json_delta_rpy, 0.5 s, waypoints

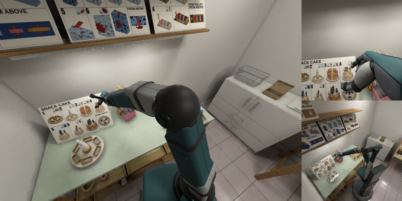R 497 490 315, -1 73 -69, 100 2 0, 36, tips 15 12 124, 15 81 126, 6 43 74. Base. Head -3 45. Camera 22 169 786, 71 -4 -70, -5 -100 0

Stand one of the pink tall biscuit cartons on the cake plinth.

{"arm": {"position": {"x": 117.6, "y": -137.5, "z": 66.0}, "rotation": {"roll": -6.2, "pitch": -1.1, "yaw": -12.0}, "grip": 0.38, "thumb": {"thumb_x": -0.4, "thumb_y": -0.3, "thumb_z": 0.0}, "index": {"index_x": 0.0, "index_y": 0.2, "index_z": 0.0}, "middle": {"middle_x": 0.0, "middle_y": 0.0, "middle_z": 0.1}}, "base": {"forward": 0.1, "left": 0.0, "turn_left": 0.0}}
